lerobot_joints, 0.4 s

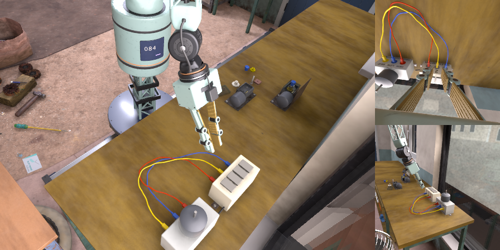R joints 10 39 123 -64 -16 35, 800 -44 158, 45 18 -88, -37 93 0, 28. Torso joints 181. Base. Camera 1215 -423 885, -54 35 -77, 43 90 11
{"j1.pos": 9.6, "j2.pos": 38.7, "j3.pos": 123.5, "j4.pos": -64.1, "j5.pos": -16.2, "j6.pos": 35.2, "grip.pos": 16, "t1.pos": 180.9, "forward.pos": 0.0, "left.pos": 0.0, "turn_left.pos": 0.0}

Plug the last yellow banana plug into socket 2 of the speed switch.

{"j1.pos": 9.3, "j2.pos": 38.3, "j3.pos": 123.1, "j4.pos": -67.3, "j5.pos": -14.9, "j6.pos": 38.6, "grip.pos": 16, "t1.pos": 180.7, "forward.pos": 0.0, "left.pos": 0.0, "turn_left.pos": 0.0}
